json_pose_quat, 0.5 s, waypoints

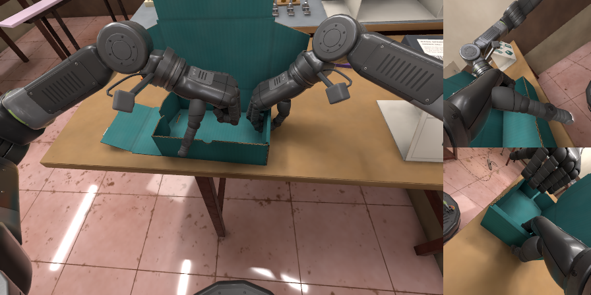R 539 81 807, 0 0 -100, -29 96 0, 10, tips 16 37 123, 21 62 125, 5 61 125, -12 60 121, -28 59 109. L 449 141 879, 5 -24 -97, -23 94 -25, 52, tips 85 26 91, 20 -41 64, 5 -40 64, -10 -37 58, -22 -37 56. Base. Head 21 41. Camera 189 32 1202, 53 27 -80, 35 -93 -8
{"right": {"position": [0.539, 0.081, 0.807], "rotation": [0.001, -0.146, 0.989, -0.002], "gripper": 0.010, "thumb": [0.016, 0.037, 0.123], "index": [0.021, 0.062, 0.125], "middle": [0.005, 0.061, 0.125], "ring": [-0.012, 0.060, 0.121], "little": [-0.028, 0.059, 0.109]}, "left": {"position": [0.449, 0.141, 0.879], "rotation": [0.010, -0.118, 0.985, -0.125], "gripper": 0.052, "thumb": [0.085, 0.026, 0.091], "index": [0.020, -0.041, 0.064], "middle": [0.005, -0.040, 0.064], "ring": [-0.010, -0.037, 0.058], "little": [-0.022, -0.037, 0.056]}, "base": [0.000, 0.000, 0.000], "head": [0.368, 0.716]}

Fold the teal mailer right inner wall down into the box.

{"right": {"position": [0.539, 0.081, 0.808], "rotation": [0.001, -0.147, 0.989, -0.002], "gripper": 0.001, "thumb": [0.017, 0.049, 0.119], "index": [0.021, 0.053, 0.122], "middle": [0.005, 0.055, 0.122], "ring": [-0.012, 0.059, 0.121]}, "left": {"position": [0.462, 0.072, 0.859], "rotation": [0.014, -0.109, 0.986, -0.129], "gripper": 0.046, "thumb": [0.095, 0.023, 0.083], "little": [-0.022, -0.037, 0.057]}, "head": [0.365, 0.717]}
